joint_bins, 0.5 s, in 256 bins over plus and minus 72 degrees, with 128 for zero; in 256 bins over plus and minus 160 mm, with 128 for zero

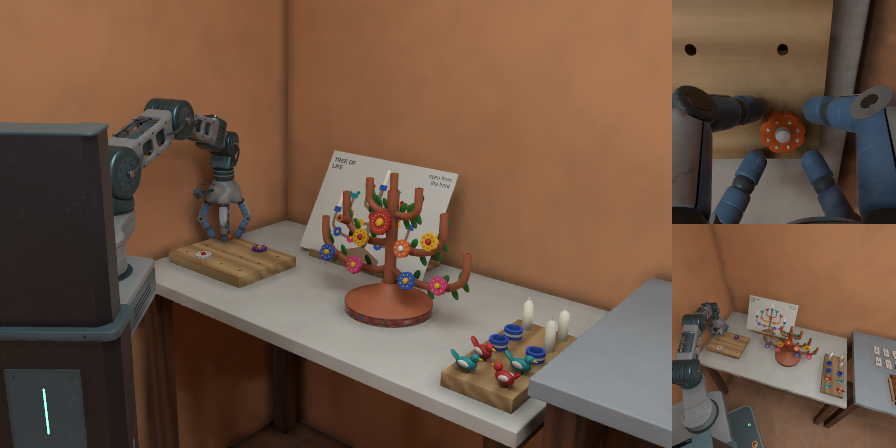R joints -2 23 66 53 -1 61 -24, 717 -174 51, 0 0 -100, 100 7 0, 53, tips 0 -36 158, 35 0 157, 0 36 157, -36 0 157. Torso joints 575. Base. Camera -1284 -445 712, 95 -2 -30, -2 -100 2

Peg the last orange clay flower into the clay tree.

128 128 129 128 128 127 128 70 128 132 128 125 128 128 128 125 128 131 128 128 128 128 128 128
